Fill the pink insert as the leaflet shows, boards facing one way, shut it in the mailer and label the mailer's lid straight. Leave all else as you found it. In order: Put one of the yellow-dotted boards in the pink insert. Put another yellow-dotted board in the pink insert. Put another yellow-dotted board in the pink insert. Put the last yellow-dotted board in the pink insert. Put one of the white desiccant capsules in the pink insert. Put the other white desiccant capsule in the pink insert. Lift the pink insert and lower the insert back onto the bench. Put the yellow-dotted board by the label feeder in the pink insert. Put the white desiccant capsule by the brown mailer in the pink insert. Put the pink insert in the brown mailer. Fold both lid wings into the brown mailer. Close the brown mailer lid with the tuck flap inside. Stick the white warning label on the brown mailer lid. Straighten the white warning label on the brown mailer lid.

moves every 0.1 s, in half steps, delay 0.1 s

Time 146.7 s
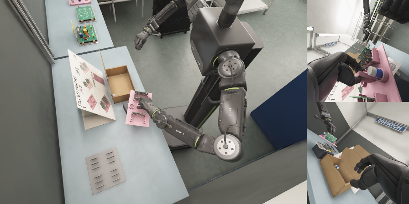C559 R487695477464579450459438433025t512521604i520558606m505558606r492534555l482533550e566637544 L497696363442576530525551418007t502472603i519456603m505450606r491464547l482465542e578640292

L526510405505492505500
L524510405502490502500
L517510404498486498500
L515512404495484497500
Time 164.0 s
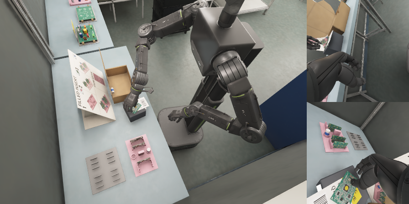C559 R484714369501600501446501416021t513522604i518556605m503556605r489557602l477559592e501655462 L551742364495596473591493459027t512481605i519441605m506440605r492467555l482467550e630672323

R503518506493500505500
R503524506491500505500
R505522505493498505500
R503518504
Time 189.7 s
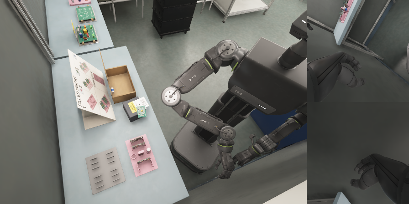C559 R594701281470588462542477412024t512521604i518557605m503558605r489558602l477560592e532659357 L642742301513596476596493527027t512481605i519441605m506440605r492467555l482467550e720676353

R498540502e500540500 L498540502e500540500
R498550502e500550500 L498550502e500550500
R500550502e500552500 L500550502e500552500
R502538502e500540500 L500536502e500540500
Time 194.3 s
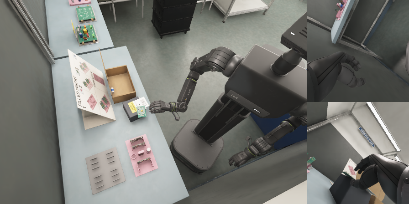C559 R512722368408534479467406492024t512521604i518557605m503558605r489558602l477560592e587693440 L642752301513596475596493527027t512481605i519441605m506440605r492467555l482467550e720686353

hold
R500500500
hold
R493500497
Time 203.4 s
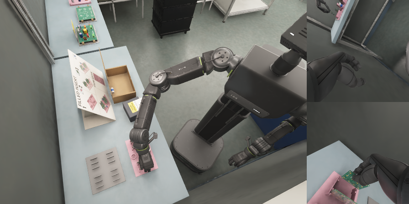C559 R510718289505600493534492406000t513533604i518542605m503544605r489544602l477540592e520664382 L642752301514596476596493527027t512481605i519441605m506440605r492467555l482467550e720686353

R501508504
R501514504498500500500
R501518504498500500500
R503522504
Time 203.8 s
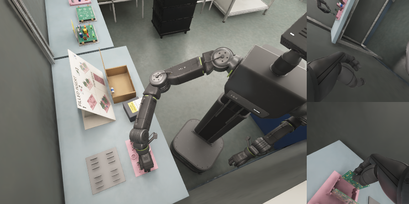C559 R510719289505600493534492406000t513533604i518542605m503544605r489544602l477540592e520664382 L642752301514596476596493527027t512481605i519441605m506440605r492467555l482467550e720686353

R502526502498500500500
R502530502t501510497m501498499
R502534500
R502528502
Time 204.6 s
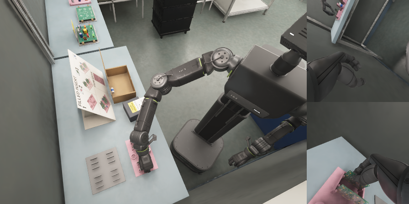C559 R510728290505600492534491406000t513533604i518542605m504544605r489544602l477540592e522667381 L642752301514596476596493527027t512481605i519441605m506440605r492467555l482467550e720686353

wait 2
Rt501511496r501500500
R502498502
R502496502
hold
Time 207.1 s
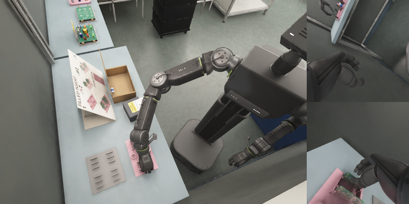C559 R510723290505600492534490406014t513526605i518553605m504552605r489553602l477555592e521665383 L642752301514596476596493527027t512481605i519441605m506440605r492467555l482467550e720686353

R502452502
hold
hold
R502496500
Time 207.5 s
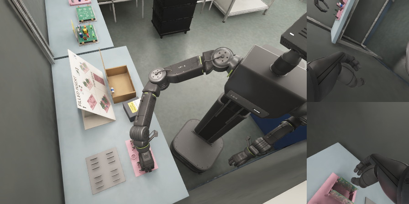C559 R510714290505599491534490407014t513526605i518553605m504552605r489553602l477555592e519662385 L642752301514596476596493527027t512481605i519441605m506440605r492467555l482467550e720686353

hold
hold
Rt500496501i500505502m500498498
Rt499485502i498517502m500488488r501491494l501495498
Rt500473501i497529501m501485474r502481478l504483489
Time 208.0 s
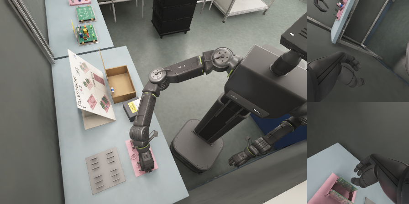C559 R510714290505599491534490407019t512522606i518559607m504549601r489551601l477554592e519662384 L642752301514596476596493527027t512481605i519441605m506440605r492467555l482467550e720686353

Rt500469498i496530497m501488465r502480462l506477473
Rt500476497i496520496m501494472r501491462l504484464
Rt500487497m500499486
Rm500499495r500501493l499501486
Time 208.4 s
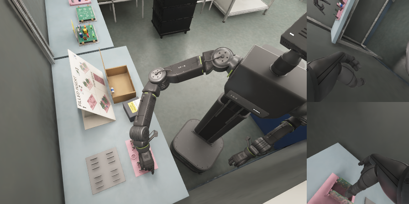C559 R510714290505599491534490407056t512492604i514586605m505536567r491533561l483532561e519662384 L642752301514596476596493527027t512481605i519441605m506440605r492467555l482467550e720686353

Rm500501496r500500498l500500496
R501498506498502500500t500503501i500497501r500500498l500500496
R494486529492514499500t500509501i500491501
R488472554484526499500t500511501i500488501
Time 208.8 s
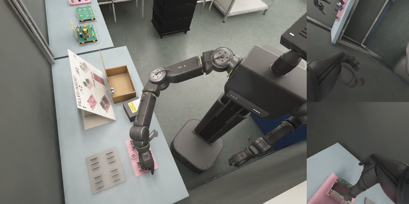C559 R510713291505599490532489406055t512493604i513583606m505537562r491534556l482532551e518662386 L642752301514596476596493527027t512481605i519441605m506440605r492467555l482467550e720686353

R486462577475536498500t500512500i500490499
R485458585473540496500t500504500i500500499
R485458585471540496500t500506500i500496500m500500499r500500499l501500499
R485460583473542494500t500503500i500497500m501500500l501500500
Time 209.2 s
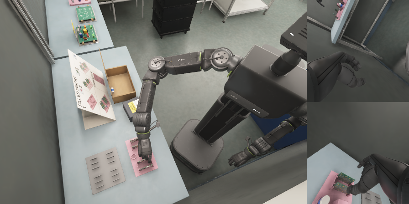C559 R507708301503597477515477404041t512503605i513575605m505537562r491534556l482533550e518659401 L642752301514596476596493527027t512481605i519441605m506440605r492467555l482467550e720686353

R486460579471542494500
R486462579473542494500t500507500i500493500m500500499r500500499l500500499
R489464575473538496500t500501500i499500500m500500501r500500501l500501500
R491466570475536496500i500501500
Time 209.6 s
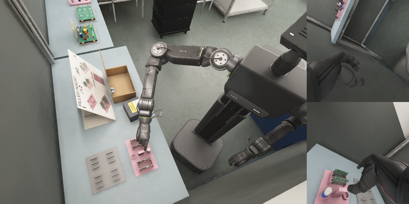C559 R504702314498593463491463408032t513508605i513569605m505537561r491534555l482533549e520652420 L642752301514596476596493527027t512481605i519441605m506440605r492467555l482467550e720686352

R495468561475532498500t500498500m500500501r500500501l500500501
R496472553479528497500
R497474547481524497500
R495476547481526497500e543516556
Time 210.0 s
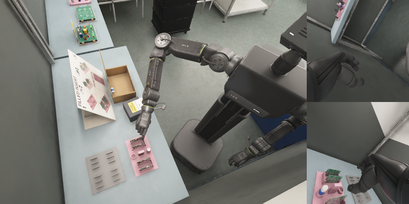C559 R502697324492587452474451417034t512507605i513571605m505537562r491534556l482533550e524647432 L642752301514596476596493527027t512481605i519441605m506440605r492467555l482467550e720686352

R492474554479530497500
R486472565477536497500
R481468576475542498500
R478470582475544498500
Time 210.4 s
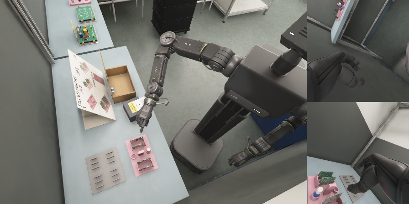C559 R501692332485581444461443428035t512507605i513571605m505537562r491534556l482533550e533652442 L642752301514596476596493527027t512481605i519441605m506440605r492467555l482467550e720686352

R477472587475546496500
R475476587477546495500
R475482587477548494500
R473486587478548491500
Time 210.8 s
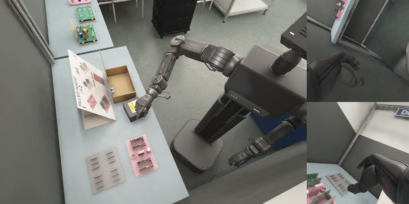C559 R496686347471573438442435451035t512507605i513571605m505537562r491534556l482533550e554666453 L642752301514596475596493527027t512481605i519441605m506440605r492467555l482467550e720686352

R471494587480548489500
R469500588482548489500
R469506588484548488500
R467512588484548486500
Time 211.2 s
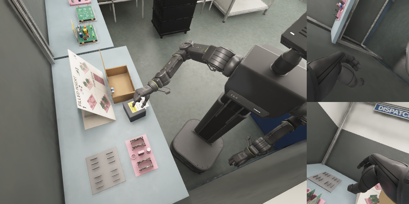C559 R492685359461569439430435472035t512507605i513571605m505537562r491534556l482533550e566673454 L642752301514596475596493527027t512481605i519441605m506440605r492467555l482467550e720686352

R463520589485548484500e563542486
R461526587487548482500e550536482
R459534585489546479500e537534480
R458536583491546479500e529534475
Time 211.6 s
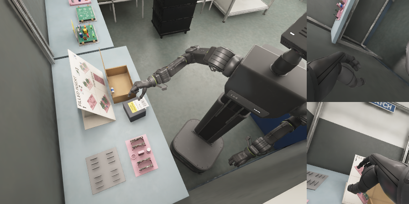C559 R486688373451567445420440497035t512507605i513571605m505537562r491534556l482533550e577680452 L642752301514596475596493527027t512481605i519441605m506440605r492467555l482467550e720686353

R458542581492546477500
R456544582494546477500
R456548580494546475500
R456548580494546475500
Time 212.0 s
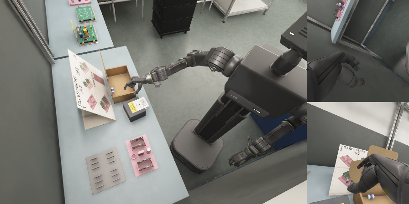C559 R479694387447571454416450520035t512507605i513571605m505537562r491534556l482533550e580685449 L642752301514596475596493527027t512481605i519441605m506440605r492467555l482467550e720686353

R456548580494546475500e487524472
R456548580492546475500e480522473
R456548582492546475500e473518472
R456550582492546475500e467518471
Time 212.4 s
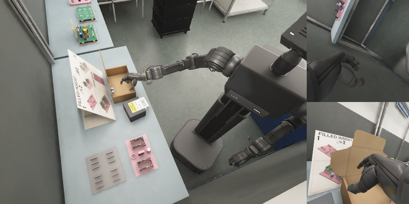C559 R471701401447576464418462542035t512507605i513571605m505537562r491534556l482533550e579688445 L642752301513596475596493527027t512481605i519441605m506440605r492467555l482467550e720686353

R453550578494546475500e461516468
R453552572492546475500e452516463
R450554558490546477500e445518456
R450558542488546478500e439520445
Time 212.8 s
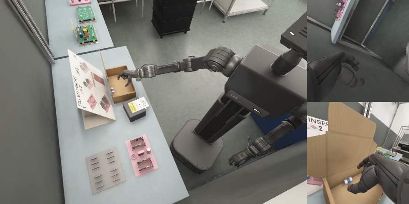C559 R463709414449582473427475563035t512507605i513571605m505537562r491534556l482533550e573691440 L642752301513596475596493527027t512481605i519441605m506440605r492467555l482467550e720686353

R449560522487546480500e433520434
R448564506483546482500e429518424
R448566494483546484500e429514418
R449568488482546487500e428510416
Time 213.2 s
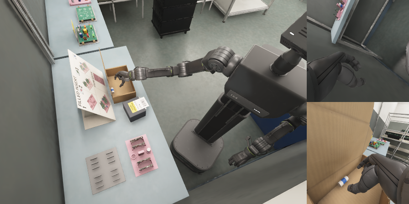C559 R454719419451585479444488582035t512507605i513571605m505537562r491534556l482533550e563694431 L642752301514596475596493527027t512481605i519441605m506440605r492467555l482467550e720686353

R455566485484542488500
R463562483486536490500
R477544485491524493500
hold
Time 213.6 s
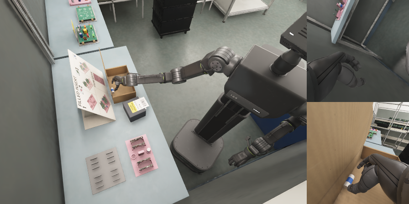C559 R447729417452586483463498593035t512507605i513571605m505537562r491534556l482533550e552695419 L642752301514596475596493527027t512481605i519441605m506440605r492467555l482467550e720686353

hold
hold
hold
hold
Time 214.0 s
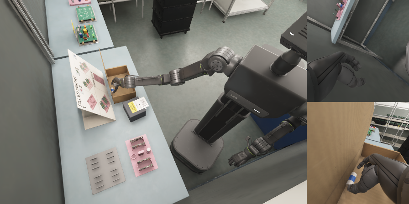C559 R446731416452586483467500594035t512507605i513571605m505537562r491534556l482533550e550695415 L642752301514596475596493527027t512481605i519441605m506440605r492467555l482467550e720686353

hold
hold
R504498497
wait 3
R498512498
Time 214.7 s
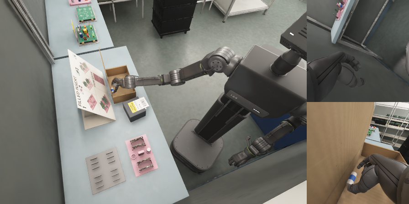C559 R446731416452586483466500594035t512507605i513571605m505537562r491534556l482533550e550695415 L642752301514596475596493527027t512481605i519441605m506440605r492467555l482467550e720686353

R495524497
R493532495
R495530497
R497520496
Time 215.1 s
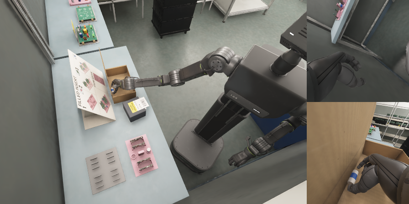C559 R445735416452586483466500594035t512507605i513571605m505537562r491534556l482533550e549695414 L642752301514596475596493527027t512481605i519441605m506440605r492467555l482467550e720686353

hold
hold
hold
Rt500503500i500497500
Rt500505500i500495500
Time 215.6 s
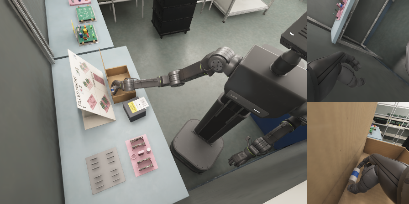C559 R445737415452586483466500594035t512507605i513571605m505537562r491534556l482533550e549695413 L642752301514596475596493527027t512481605i519441605m506440605r492467555l482467550e720686353

Ri500495500
Rt500504500i500495500
Rt500504500i500495500
Rt500504500i500495500
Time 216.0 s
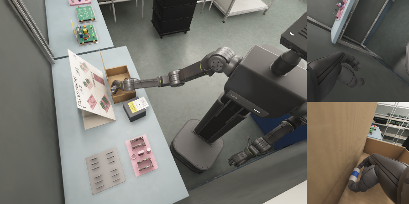C559 R445737415452586483466500594027t513512605i513565605m505537562r491534556l482533550e549695413 L642752301514596475596493527027t512481605i519441605m506440605r492467555l482467550e720686353

Rt500504500i500495500
Rt500502500i500498500
Rt500506499i500494499m500500499r500500499l500500499
Rt501511498i501489498m500500497r500500497l501500498
R502496500t501512498i501488498
R506488501t501513498i502487498m500500497l501500498
R509476503m500500497r500500498l501500498
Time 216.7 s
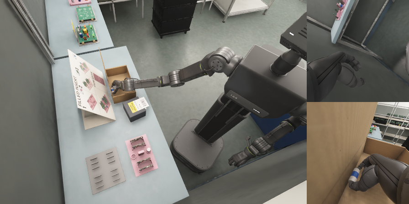C559 R445737415452586483466500594022t513515604i512562605m505537560r491534554l482533549e549695413 L642752301514596475596493527027t512481605i519441605m506440605r492467555l482467550e720686353

R515464504502494502500r500500498
R519456505505490503500i501487497m500500497r500500498l500500498
R521448507507484503500
R521448507509482503500m500500498r500500498l500500498
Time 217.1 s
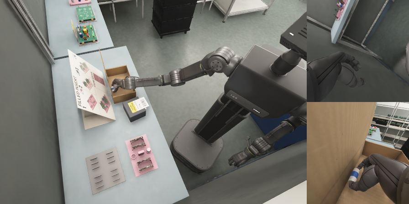C559 R446733416452586483464499593022t513514605i513562606m505537557r492533552l483533547e551695415 L642752301514596476596493527027t512481605i519441605m506440605r492467555l482467550e720686353

R517462505m500500498r500500498
R510478502
Rm500500498r500501498l500501499e504496512
hold
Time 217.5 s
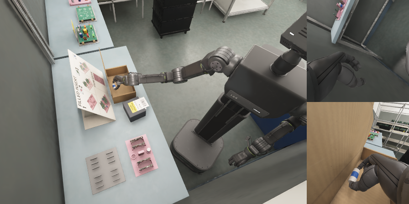C559 R449726417453586482457495590022t513514605i513562605m505537554r492533549l482533545e554695420 L642752301514596475596493527027t512481605i519441605m506440605r492467555l482467550e720686353

hold
hold
R521474503505486505500m500501499r500501499l500501499
R539450506511472508500
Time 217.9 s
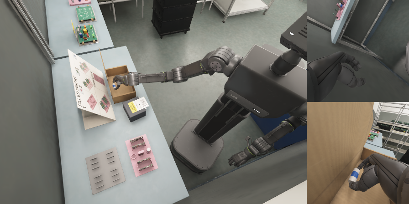C559 R449726417453586482457495590022t513514605i513562605m505537553r492534548l482534544e554695421 L642752301514596475596493527027t512481605i519441605m506440605r492467555l482467550e720686353

R556432507514460512500
R561428503516456512500
R561434488514454510500e563478577
R558442469513452508500e551472569
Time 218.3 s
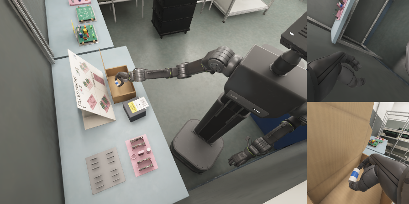C559 R456717418451585479442487581023t513514605i513562605m505538552r492535547l482535543e563694430 L642752301514596475596493527027t512481605i519441605m506440605r492467555l482467550e720686353

R553454437511452504500e535474555
R549466411508452499500e518476540
R546476390506450497500r500501499e502480526
R544482380505450493500e491480518
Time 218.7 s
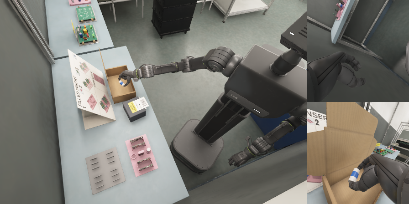C559 R465709410455585473424480562023t513514605i513562605m505538552r492535547l482535543e570690440 L642752301514596475596493527027t512481605i519441605m506440605r492467555l482467550e720686353

R545486376505450493500e480480513
R545488376505450493500e473480510
R548490377503450493500e467480509
R550494381503450493500
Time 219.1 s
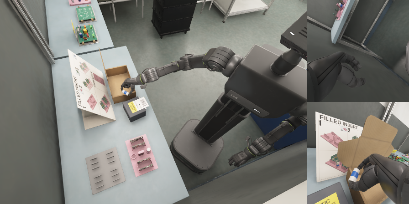C559 R472706390466588465410480538023t513514605i513562605m505538552r492536547l482535543e568687442 L642752301514596475596493527027t512481605i519441605m506440605r492467555l482467550e720686353

R555500384503450493500
R559504388505450493500
R562508393505450493500
R565514399505450493500e462478500
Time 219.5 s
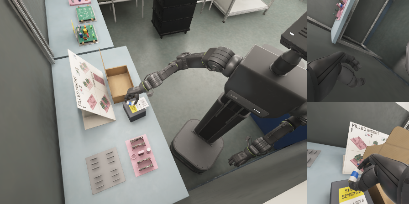C559 R481706371480589460402483512023t513514605i513562605m505538552r492536547l482535543e562685442 L642752301514596475596493527027t512481605i519441605m506440605r492467555l482467550e720686353

R570520404505450491500
R575526407503450491500
R578530415505450491500
R580534417503450493500
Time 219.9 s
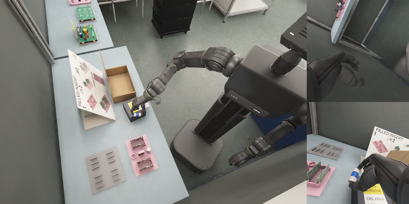C559 R492709356494591459402487485023t513514605i513562605m505538552r492536547l482535543e556682442 L642752301514596475596493527027t512481605i519441605m506440605r492467555l482467550e720686353

R583538422505450493500
R585540422503450493500
R585542424505450493500
R584546426503452493500
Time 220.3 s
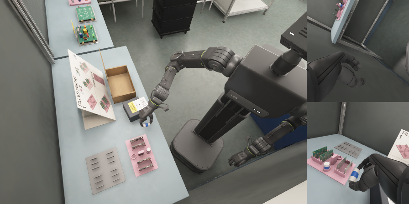C559 R506715343508592462410491458023t513514605i513562605m505538552r492536547l482535543e552682439 L642752301514596475596493527027t512481605i519441605m506440605r492467555l482467550e720686353

R571556436503458493500
R557568451503468495500
R536576468501480496500
R518576485
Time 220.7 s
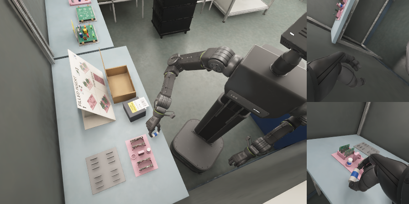C559 R518724332520593468422495438023t513514605i513562605m505538552r492536547l482535543e548684433 L642752301514596475596493527027t512481605i519441605m506440605r492467555l482467550e720686353

R507554495
R502530500
hold
hold
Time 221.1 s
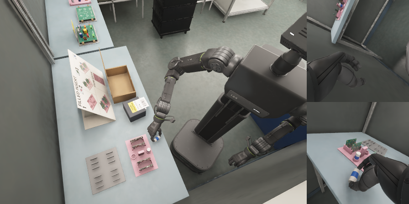C559 R521734330522592469425496434023t513514605i513562605m505538552r492536547l482535543e550687431 L642752301514596476596493527027t512481605i519441605m506440605r492467555l482467550e720686353

R502500500
hold
R502504500
R502510500
R500516500
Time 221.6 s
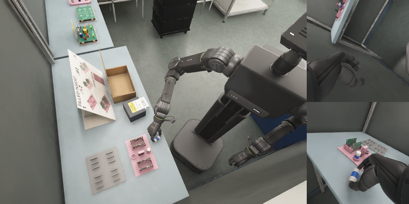C559 R521735330522592469425496434023t513514605i513562605m505538552r492536547l482535543e550687431 L642752301514596476596493527027t512481605i519441605m506440605r492467555l482467550e720686353

R500518500
R500514500
hold
hold
